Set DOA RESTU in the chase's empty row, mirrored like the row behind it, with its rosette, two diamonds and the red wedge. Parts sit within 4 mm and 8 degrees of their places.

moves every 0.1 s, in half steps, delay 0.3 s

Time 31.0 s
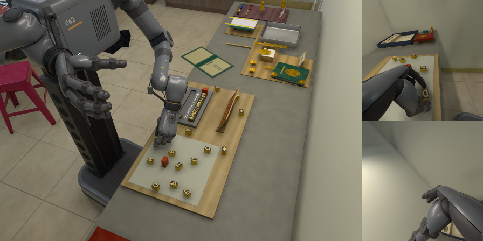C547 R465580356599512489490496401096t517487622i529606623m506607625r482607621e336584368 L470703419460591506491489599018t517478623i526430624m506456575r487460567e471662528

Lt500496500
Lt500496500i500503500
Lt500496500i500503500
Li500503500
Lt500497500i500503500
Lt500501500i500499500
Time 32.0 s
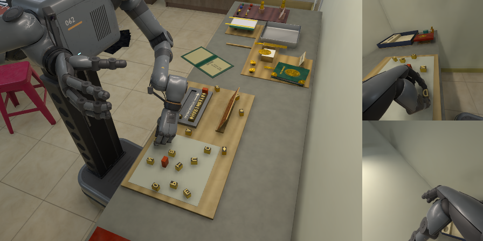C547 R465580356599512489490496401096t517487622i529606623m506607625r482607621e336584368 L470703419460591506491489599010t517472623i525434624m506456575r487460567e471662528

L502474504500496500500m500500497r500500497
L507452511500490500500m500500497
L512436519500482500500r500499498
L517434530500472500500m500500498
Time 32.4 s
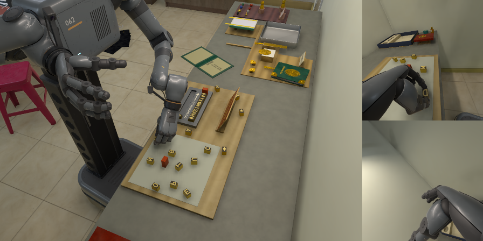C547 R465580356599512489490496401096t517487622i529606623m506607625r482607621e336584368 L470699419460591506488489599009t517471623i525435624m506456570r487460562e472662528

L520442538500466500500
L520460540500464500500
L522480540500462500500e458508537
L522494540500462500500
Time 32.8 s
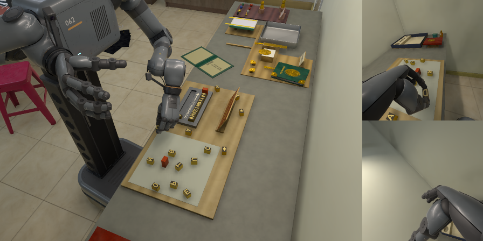C547 R465580356599512489490496401096t517487622i529606623m506607625r482607621e336584368 L473687425460591498470489595009t517471623i525435624m506456568r487459561e469662535

L522500538502462500500
L522500538502462500500
L520500540500462500500
L520502540500464500500
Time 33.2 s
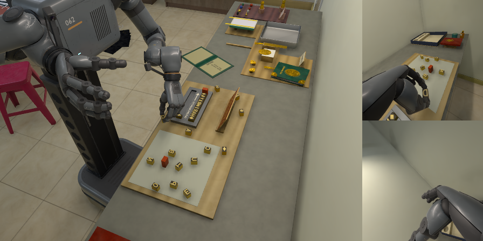C547 R465580356599512489490496401096t517487622i529606623m506607625r482607621e336584368 L479684434463591485441489580009t517471623i525435624m506456568r487459561e460663543

L520500538500464500500
L520500538500462500500
L520502538502462500500
L520504538502462500500
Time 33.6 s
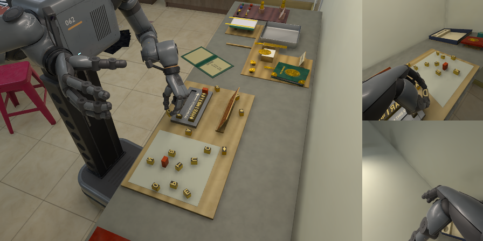C547 R465580356599512489490496401096t517487622i529606623m506607625r482607621e336584368 L483684441467591476423489563009t517471623i525435624m506456568r487459561e449663550

L520508538500462498500
L518520538500462498500
L518532536502464500500
L515538529502470500500
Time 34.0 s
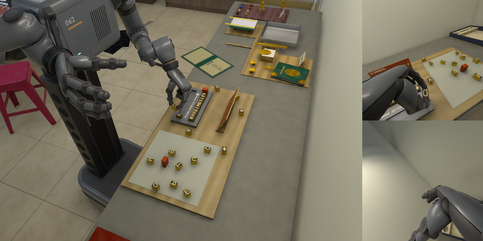C547 R465580356599512489490496401096t517487622i529606623m506607625r482607621e336584368 L488685449476591467408489538009t517471623i525435624m506456568r487459561e438663552

L510538521500478500500
L505530513500488500500
L503518506
L502506502500498500500
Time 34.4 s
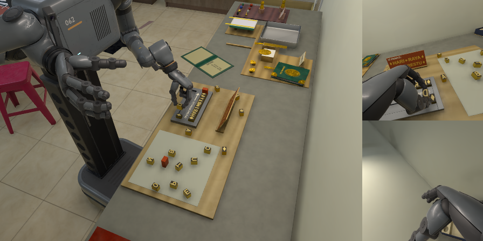C547 R465580356599512489490496401096t517487622i529606623m506607625r482607621e336584368 L492693455484591463402489516009t517471623i525435624m506456568r487459561e428663553

hold
L500500500
hold
hold
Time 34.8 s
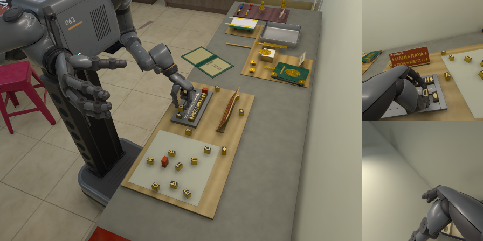C547 R465580356599512489490496401096t517487622i529606623m506607625r482607621e336584368 L492695456485591463402489513009t517471623i525435624m506456568r487459561e427663553

hold
L496504496500498500500
L493508493500494498500t502497499i500503499
L495512492
L498516496500498500500
L500516500
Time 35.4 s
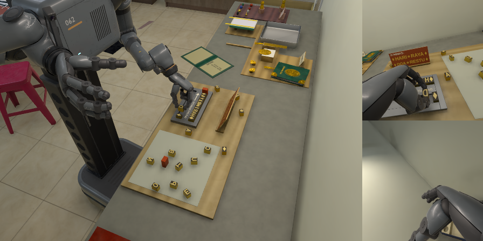C547 R465580356599512489490496401096t517487622i529606623m506607625r482607621e336584368 L492696455486592462401490511009t517471623i525435624m506456568r487459561e426663552

L502510500
L500508500
L500508500
L500506500
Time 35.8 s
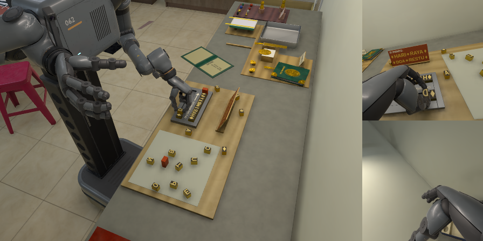C547 R465580356599512489490496401096t517487622i529606623m506607625r482607621e336584368 L491699455486592462401490511009t518471623i525435624m506456568r487459561e425663551

hold
hold
L500502500498504498500
L498506498498508498500
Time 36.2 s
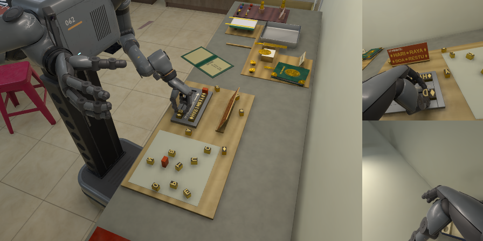C547 R465580356599512489490496401096t517487622i529606623m506607625r482607621e336584368 L492700455486592462401489511009t518471623i525435624m506456568r487459561e425663551

L498506498
L500504498t500498500
Lt500499500i500501500
L500498500t500501500i500499500
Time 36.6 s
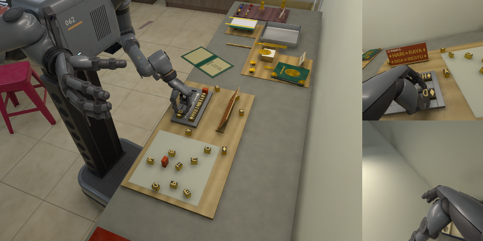C547 R465580356599512489490496401096t517487622i529606623m506607625r482607621e336584368 L491701454486591462401490514009t518471623i525435624m506456568r487459561e425663553

L500488500
L498476498e508498503
L497462492e512502499
L496454484500502500500t500504500i500497500m500500503r500501503
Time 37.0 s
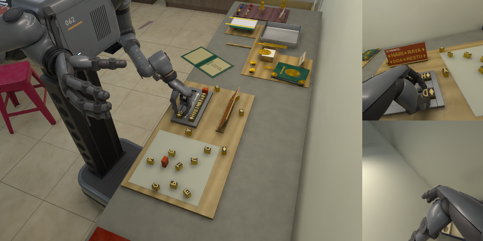C547 R465580356599512489490496401096t517487622i529606623m506607625r482607621e336584368 L491701454486591462401490514010t518472623i525434624m506456568r487459561e426663552

L492460461t499505501i500496501m500500505r500501504
L487476437500504500500t499505501m500500506r500501504
L481490416500506502500r500500503
L477498402500506502500i500499500
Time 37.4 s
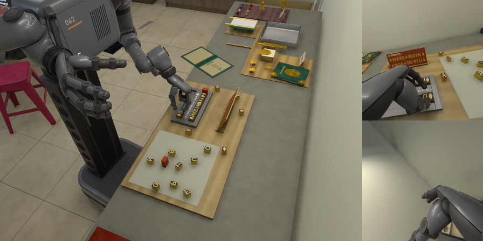C547 R465580356599512489490495401096t517487622i529606623m506607625r482607621e336584368 L490692450486591462402491515014t517475623i525432624m506456570r487460563e429665549

L477500396500506500500m500500501e546518427
L477500396498506500500e578510439
L477498398498506500500e596500441
L477498400498506502500e600490435
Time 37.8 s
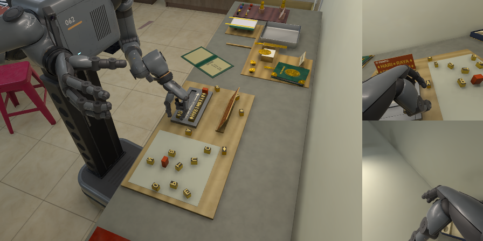C547 R465580356599512489490496401096t517487622i529606623m506607625r482607621e336584368 L485691429483591463402490519018t517478624i526430625m506456574r487460566e436670533

L477498398498506502500e595482427
L475500396500506500500e588472420
L475500396500506500500e579462415
L477500398498506502500e555462412
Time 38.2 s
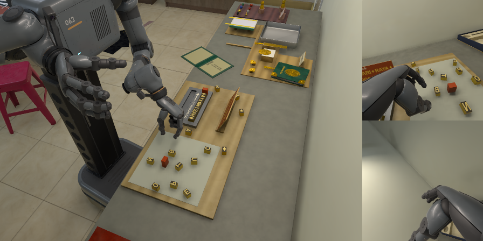C547 R465580356599512489490495401096t517487622i529606623m506607625r482607621e336584368 L481691410482591463403490523018t517478624i526429625m506456575r487460566e457668518

L477502400498506502500e520470409
L475508402498506502500e494474412
L479518416498506502500e486476425
L483526433e494474444
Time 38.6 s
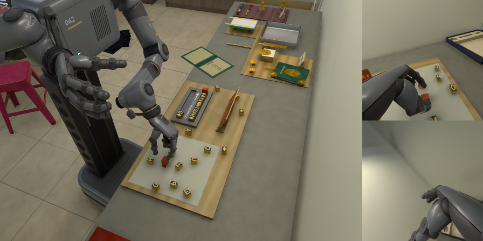C547 R465580356599512489490496401096t517487622i529606623m506607625r482607621e336584368 L475691385480591464404490527018t517478624i526429625m506456575r487460566e469660498

L490524461498502500500e504478465
L494516483498502500500e508488485
L498508496e506496497
hold
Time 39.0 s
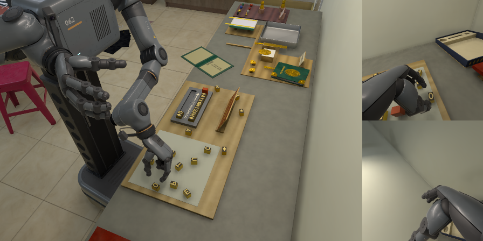C547 R465580356599512489490496401096t517487622i529606623m506607625r482607621e336584368 L472695370479591465405490530018t517478624i526429625m506456575r487460566e468655485

hold
hold
hold
L502510502502500500500
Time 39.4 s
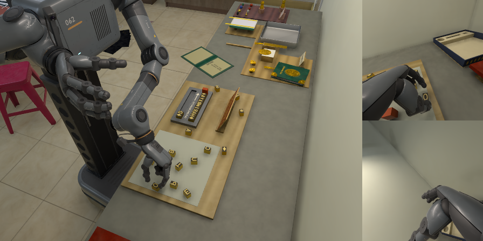C547 R465580356599512489490495401096t517487622i529606623m506607625r482607621e336584368 L472697369479591464405490531018t517478624i526429625m506456575r487460566e468654484

L504518504504500502500e510494495
L502522502e516490496
L502520500e512492497
L502516500e504496498
L500512502
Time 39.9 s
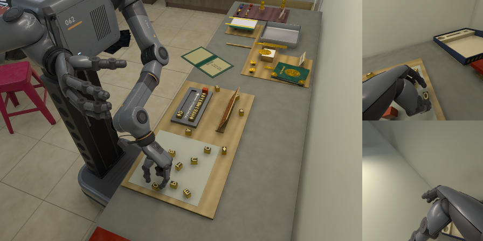C547 R465580356599512489490496401096t517487622i529606623m506607625r482607621e336584368 L472700370478591466405488530018t517478624i526429625m506456575r487460566e470653484

L498506500
L500502500
hold
Lt500495500i500503500
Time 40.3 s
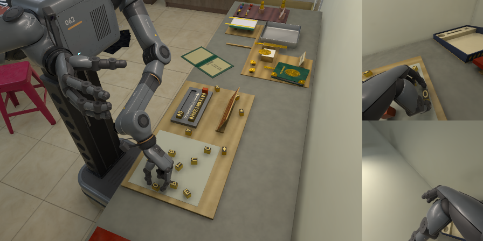C547 R465580356599512489490496401096t517487622i529606623m506607625r482607621e336584368 L472703370478591466405488530018t517478624i526429625m506456575r487460566e470653484

Lt500493500i499505500
hold
Lt500494500i499505500
Lt500494500i499505500
Lt500498499i500502499
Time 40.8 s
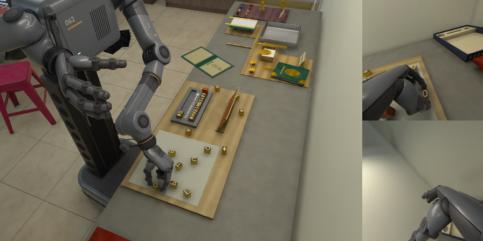C547 R465580356599512489490496401096t517487622i529606623m506607625r482607621e336584368 L472703370478591466405488530012t517473624i525433625m506456575r487460566e470653484

Lt501495498i500505498m500500498r500500499
Lm500500497r500500497
Lt501494499i499506499m500500497
L500494504m500500497r500500497
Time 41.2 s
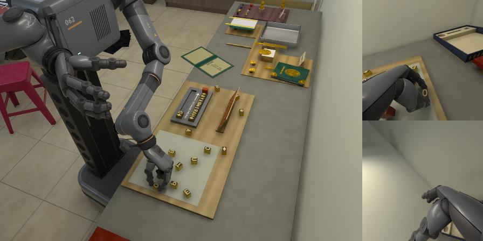C547 R465580356599512489490496401096t517487622i529606623m506607625r482607621e336584368 L472703370478591466405488530008t516470624i525435625m506456574r487460566e470653484

L503486508
L508472521500498500500m500500497r500499498
L514460539
L521452560500498498500
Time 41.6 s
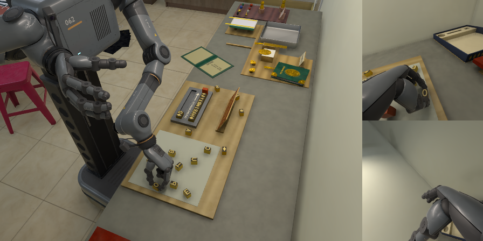C547 R465580356599512489490496401096t517487622i529606623m506607625r482607621e336584368 L472702370478591466405489530008t516470624i525435625m506456570r487460563e471653485

L525448578500496498500e534512569
L528450590500496500500e534510577
L526456596502496502500e525508584
L524468594502496500500e517506583
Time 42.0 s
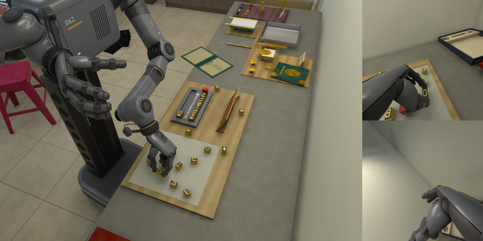C547 R465580356599512489490496401096t517487622i529606623m506607625r482607621e336584368 L477691385480591465405489528008t516470624i525435625m506456568r487459561e476655496

L522480588500496500500e511504581
L519492584500496500500e505502580
L517498583502496500500e500500578
L517500581502494500500e498496579
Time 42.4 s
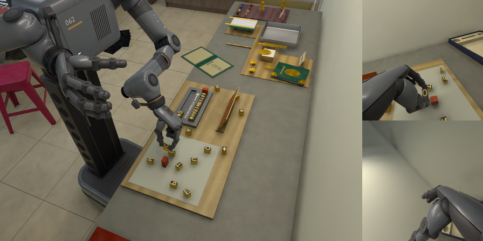C547 R465580356599512489490496401096t517487622i529606623m506607625r482607621e336584368 L482685403480591465404489525008t516470624i525435625m506456568r487459561e480657514

L517500581500494500500e496490579
L517500581500496500500
L517502581500496500500
L517504579500496500500
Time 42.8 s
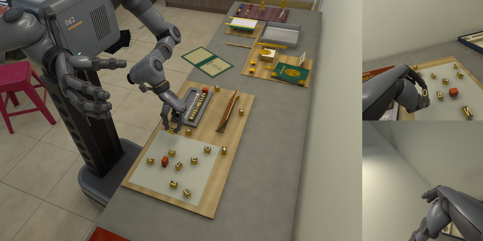C547 R465580356599512489490496401096t517487622i529606623m506607625r482607621e336584368 L486684421482591464403489521008t516470624i525435625m506456568r487459561e480656532

L517508581502496500500e487468582
L517514581502494500500e485462582
L517520579500494500500e479458581
L514528573500496500500e476460571
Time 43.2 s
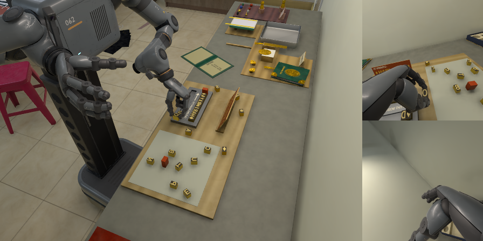C547 R465580356599512489490496401096t517487622i529606623m506607625r482607621e336584368 L490686441483592464402489518008t516470624i525435625m506456568r487459561e477651551

L513532563e476462559
L509530547500498500500e482470540
L507526531
L504518516502498500500
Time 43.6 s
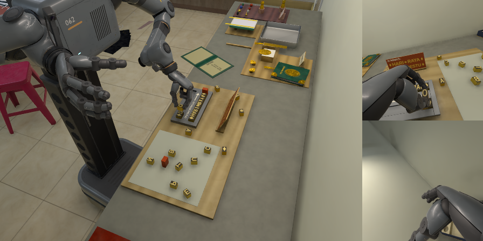C547 R465580356599512489490496401096t517487622i529606623m506607625r482607621e336584368 L493691454484591463402489515008t516470624i525435625m506456568r487459561e472642567

L500510504
L500506500
hold
hold
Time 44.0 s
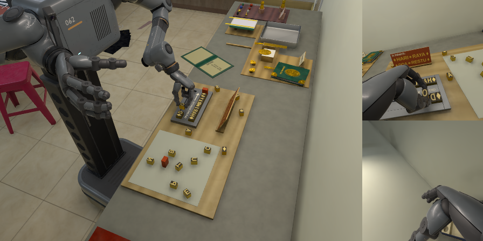C547 R465580356599512489490496401096t517487622i529606623m506607625r482607621e336584368 L494695459484592463402489514008t516470624i525435625m506456568r487459561e470640570

hold
L496502500498496498500
L494508503496492498500
L496514500
L498518500
